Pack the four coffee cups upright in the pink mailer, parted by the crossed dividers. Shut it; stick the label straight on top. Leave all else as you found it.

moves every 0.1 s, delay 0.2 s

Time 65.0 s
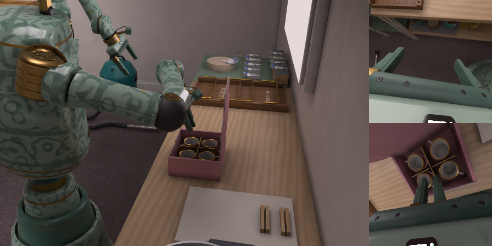C528 R507648524532594507456521413013e485597448 L448630638550586512473529408110e388520633

B507550433
B506546438
B505540445
B504535453
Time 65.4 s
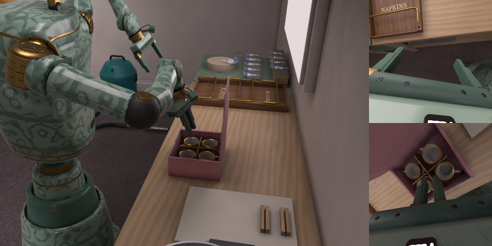C528 R507648521533594499439521424013e469597451 L474631645552586501454528416110e413520651

B503527464
B502519474
B501509487
hold
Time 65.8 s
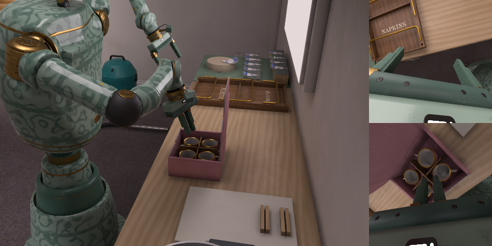C528 R506648519533594495429521433013e461597454 L490631646551586494443528423110e428520659

hold
hold
hold
hold
